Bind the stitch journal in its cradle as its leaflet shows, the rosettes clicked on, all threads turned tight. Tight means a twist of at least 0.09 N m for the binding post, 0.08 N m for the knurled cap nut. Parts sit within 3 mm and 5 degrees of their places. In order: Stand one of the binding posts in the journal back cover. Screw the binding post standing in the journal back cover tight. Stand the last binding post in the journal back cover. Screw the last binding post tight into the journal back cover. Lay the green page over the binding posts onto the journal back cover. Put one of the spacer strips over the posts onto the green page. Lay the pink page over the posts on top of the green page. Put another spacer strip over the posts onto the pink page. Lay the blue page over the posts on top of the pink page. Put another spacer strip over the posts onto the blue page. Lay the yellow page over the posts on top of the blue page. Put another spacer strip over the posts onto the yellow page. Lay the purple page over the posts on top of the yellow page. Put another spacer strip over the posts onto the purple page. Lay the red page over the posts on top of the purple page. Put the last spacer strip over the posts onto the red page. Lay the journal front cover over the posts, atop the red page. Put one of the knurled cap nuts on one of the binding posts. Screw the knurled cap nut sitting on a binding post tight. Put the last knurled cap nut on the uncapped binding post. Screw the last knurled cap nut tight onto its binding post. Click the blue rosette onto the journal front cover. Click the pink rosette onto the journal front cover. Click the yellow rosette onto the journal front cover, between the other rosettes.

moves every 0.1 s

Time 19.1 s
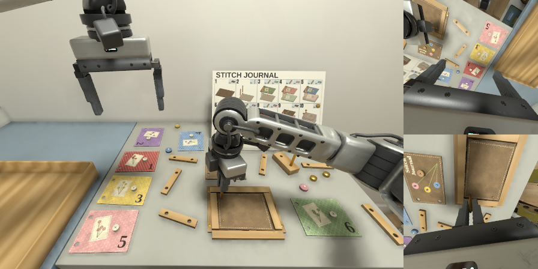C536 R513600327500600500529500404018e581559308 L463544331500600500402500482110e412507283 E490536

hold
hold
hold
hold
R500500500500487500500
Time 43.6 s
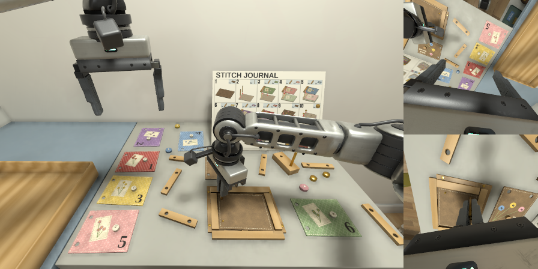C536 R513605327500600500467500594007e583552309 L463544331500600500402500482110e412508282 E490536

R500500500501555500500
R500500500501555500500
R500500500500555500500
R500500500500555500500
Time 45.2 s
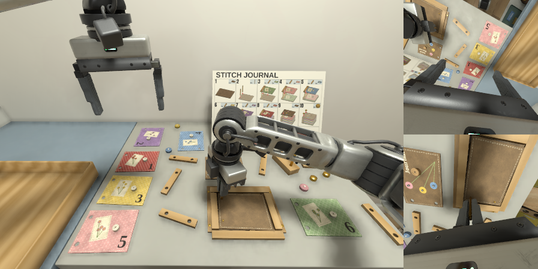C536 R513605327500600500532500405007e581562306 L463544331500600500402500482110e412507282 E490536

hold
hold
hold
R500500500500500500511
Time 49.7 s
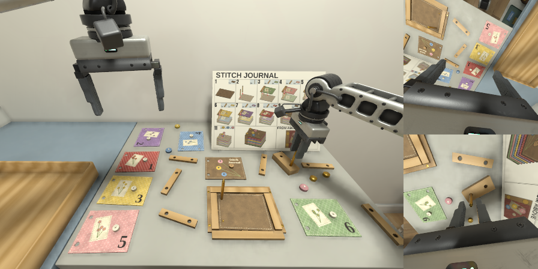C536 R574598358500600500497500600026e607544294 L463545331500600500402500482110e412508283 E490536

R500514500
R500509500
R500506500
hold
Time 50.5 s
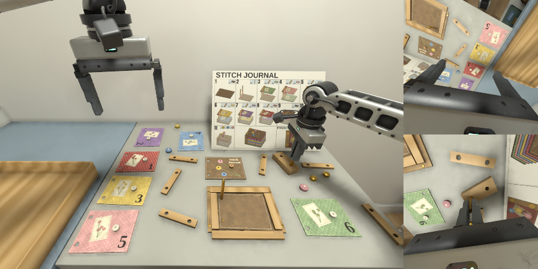C536 R574602358500600500497500600007e607545294 L463544331500600500402500482110e412507282 E490536

hold
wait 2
R500492500
R499482499500499500500
R494469495500492500500
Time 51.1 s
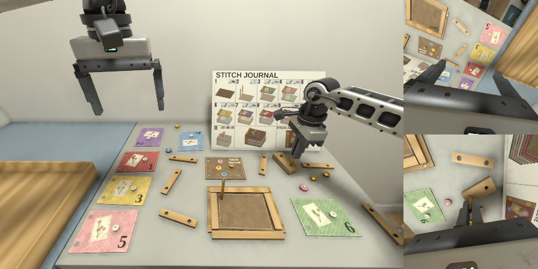C536 R574598358500600500497500600007e607544294 L463544331500600500402500482110e412507282 E490536

R487462490500483501500
R476474481500468500500
R467493474500455500500
R463505470500449500500
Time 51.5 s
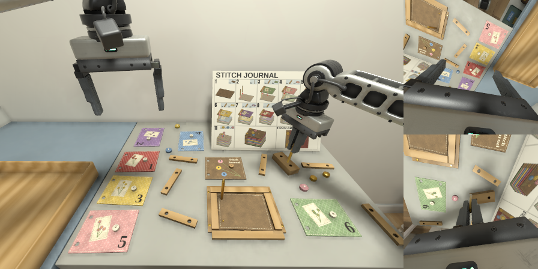C536 R564588350500600501453499588007e608541293 L463544331500600500402500482110e412507283 E490536

R462507469499448500500
R462507469499449500500
R462507470499449500500e493502507
R462507470499448500500e491502509
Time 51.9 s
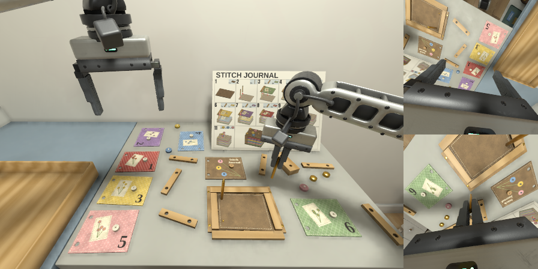C536 R548591337500600500405500530007e606542295 L463544331500600500402500482110e412507283 E490536

R462506470499448500500e489502511
R462507469499449501500e485503513
R462507470500449501500
R463507471500450500500
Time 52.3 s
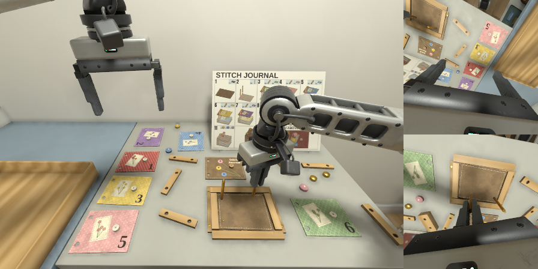C536 R532594323500600500411500454007e600544300 L463545331500600500402500482110e412508282 E490536

R465506472500452500500
R470505476499459500500
R477504481499468500500
R484503487500478500500
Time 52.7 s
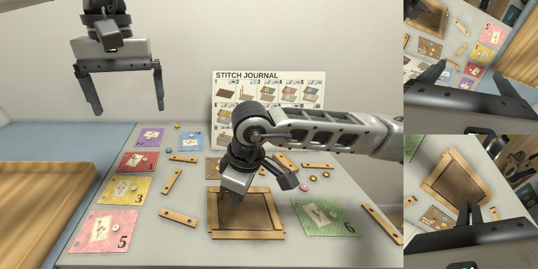C536 R519596313501600499454500411007e590546306 L463545331500600500402500482110e412508283 E490536

R490502492500487500500
R496501496500494501500
R499500499
R500499500500500500500
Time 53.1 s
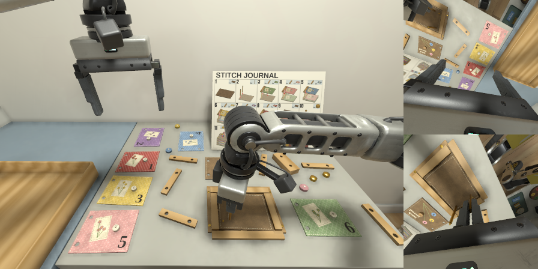C536 R516597310500600500466499406007e588547307 L463545331500600500402500482110e412508282 E490536

hold
R500500501
hold
hold
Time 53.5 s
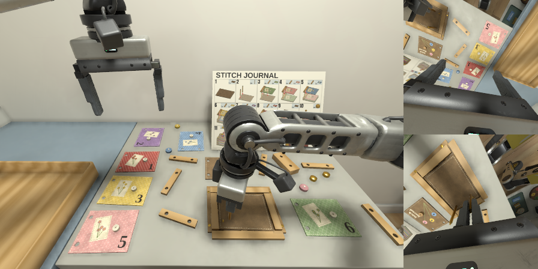C536 R516597311500600499466500406007e588546308 L463545331500600500402500482110e412508283 E490536

hold
R495500500
R491501500
R491504501
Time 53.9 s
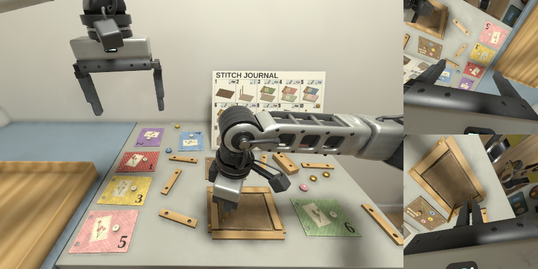C536 R514597311500600499466500406007e586547308 L463545331500600500402500482110e412508283 E490536

R494506501
R498506500
R499505500
R500504500
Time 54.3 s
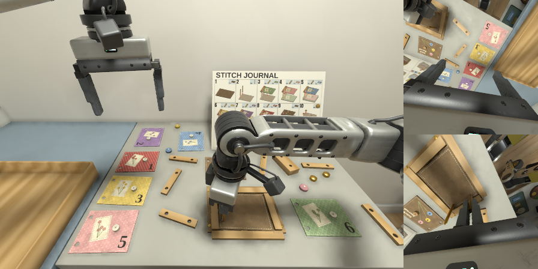C536 R513600311500600499466499406007e585548309 L463545331500600500402500482110e412508283 E490536

R500503500
hold
R500501500500500500500
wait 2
R500501500500512500500
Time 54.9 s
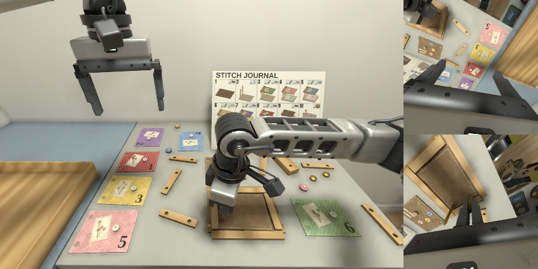C536 R513600311500600500466500406007e585548309 L463545331500600500402500482110e412508283 E490536

R500501500500527500500
R500501500500541500500
R500501500500551500500
R500501500500555500500
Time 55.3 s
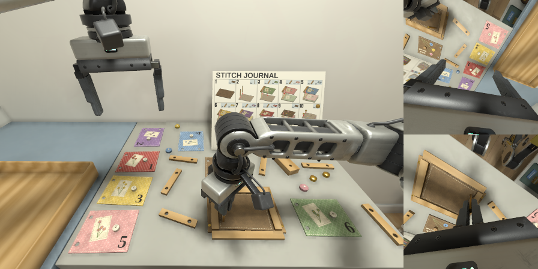C536 R513600311500600500421500439007e585550309 L463545331500600500402500482110e412508283 E490536

R500501500500556500500e500501500
R500501500500556500500
R500501500500556500500
R500501500500556500500
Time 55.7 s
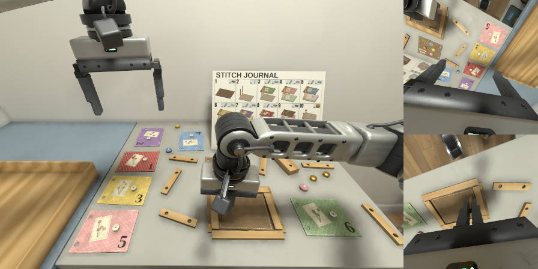C536 R513600311500600500401500517007e585551308 L463544331500600500402500482110e412507283 E490536

R500501500500556500500
R500501500500555500500
R500501500500555500500
R500501500500556500500
